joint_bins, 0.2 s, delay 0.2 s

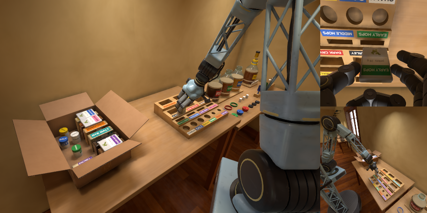R joints 64 21 4 126 42 19 -161, 413 -480 157, 37 -15 -92, 45 89 4, 58, tips 0 -38 176, 30 53 178, 0 44 179, -30 -25 119. Torso joints 504. Base. Camera 231 338 667, 32 -78 -54, -91 -40 5

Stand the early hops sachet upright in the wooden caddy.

128 128 128 128 127 127 131 72 128 128 128 128 128 128 128 128 128 128 128 128 128 128 128 128
